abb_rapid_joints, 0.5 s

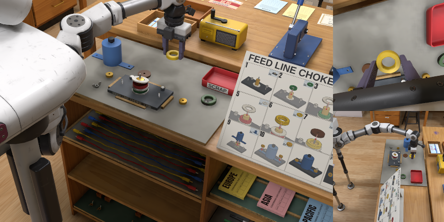R joints -35 101 94 55 79 92 -26, 902 80 104, 1 0 -100, 11 -99 0, 51. Torso joints 475. Base. Camera -223 -704 929, 64 46 -62, 59 -80 2
MoveAbsJ [-34.7,101.1,94.2,55.1,78.7,92.3,-26.5], vmax, fine, tool0;
g_MoveTo 51.0;
Set_torso [474.9];
Set_base [0.0,0.0,0.0];

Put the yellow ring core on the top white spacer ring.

MoveAbsJ [-53.5,105.6,89.2,85.7,74.7,91.5,-38.7], vmax, fine, tool0;
g_MoveTo 38.5;
